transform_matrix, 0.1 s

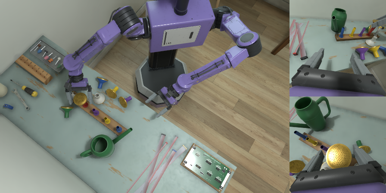R 391 -581 916, 65 -9 -75, -14 -99 0, 94. L 486 -215 898, 36 -81 -47, -91 -41 0, 85. Camera 775 -315 1928, -33 6 -94, 17 99 1
right matrix: 0.746 -0.141 0.651 0.391 -0.105 -0.990 -0.093 -0.581 0.657 0.001 -0.754 0.916; gripper: 0.094
left matrix: 0.189 -0.913 0.360 0.486 -0.428 -0.407 -0.807 -0.215 0.884 -0.001 -0.468 0.898; gripper: 0.085

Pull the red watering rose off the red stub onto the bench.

right matrix: 0.746 -0.139 0.651 0.392 -0.106 -0.990 -0.091 -0.581 0.657 -0.001 -0.753 0.914
left matrix: 0.189 -0.914 0.360 0.485 -0.428 -0.407 -0.807 -0.215 0.884 -0.002 -0.468 0.898
